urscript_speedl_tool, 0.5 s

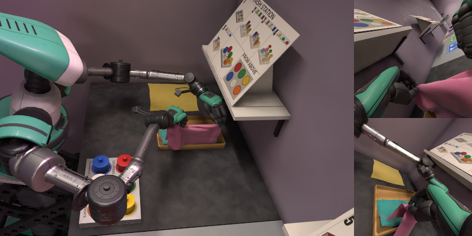R 58 772 893, 17 93 32, 44 -36 82, 0, tips 18 47 121, 22 59 126, 4 56 125, -13 53 123, -28 54 110. L 246 771 923, 39 82 -41, -54 57 62, 0, tips 16 -45 122, 21 -58 126, 3 -57 125, -13 -51 122, -28 -53 109. Base. Camera 1694, 6 64 77, 100 -10 0

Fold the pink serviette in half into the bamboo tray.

speedl(in_tool([-0.007, -0.016, 0.015, 0.03, -0.01, -0.01]), a=5) # right
rq_move(255) # right
set_thumb([0.000, 0.000, 0.000]) # right
set_index([0.000, 0.000, 0.000]) # right
set_middle([0.000, 0.000, 0.000]) # right
set_ring([0.000, 0.000, 0.000]) # right
set_little([0.000, 0.000, 0.000]) # right
speedl(in_tool([0.007, 0.003, 0.020, -0.03, -0.01, 0.00]), a=5) # left
rq_move(255) # left
set_thumb([0.000, 0.000, 0.000]) # left
set_index([0.000, 0.000, 0.000]) # left
set_middle([0.000, 0.000, 0.000]) # left
set_ring([0.000, 0.000, 0.000]) # left
set_little([0.000, 0.000, 0.000]) # left
set_base([0.000, 0.000, 0.000])
